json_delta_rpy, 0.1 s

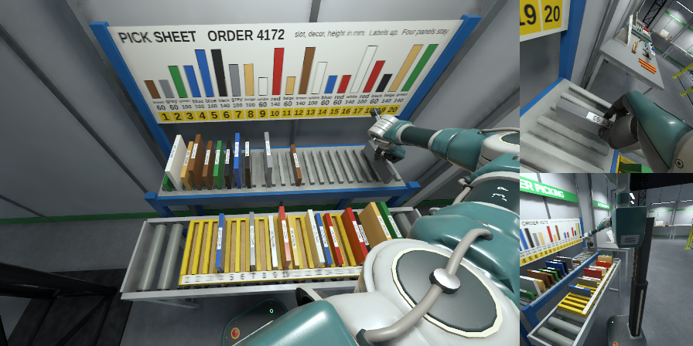R 376 -719 1001, 16 -7 -98, -40 -92 0, 3, tips 13 33 124, 16 59 125, 6 44 67, -10 40 59, -21 40 54. Base. Head -26 52. Camera 119 -41 1581, 55 -27 -79, -44 -90 0

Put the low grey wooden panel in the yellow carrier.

{"arm": {"position": {"x": -5.4, "y": 23.2, "z": -0.2}, "grip": 0.00}}
